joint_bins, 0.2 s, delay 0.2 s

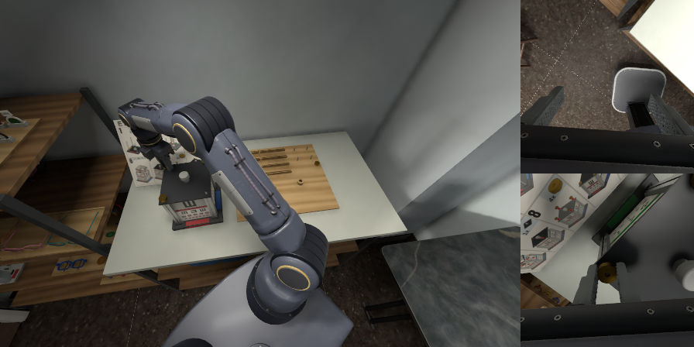R joints -21 55 -18 57 -5 73 85, 613 -110 1044, 0 0 -100, -96 -29 0, 23. L joints 4 9 -1 90 -20 79 -2, 423 332 1174, 0 0 -100, 0 -100 0, 110. Torso joints 594. Base. Head -42 52. Camera 30 -49 1601, 45 -41 -79, -67 -74 0

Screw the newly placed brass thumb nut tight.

133 126 140 128 118 128 77 82 128 128 128 128 128 128 128 255 128 128 128 128 128 128
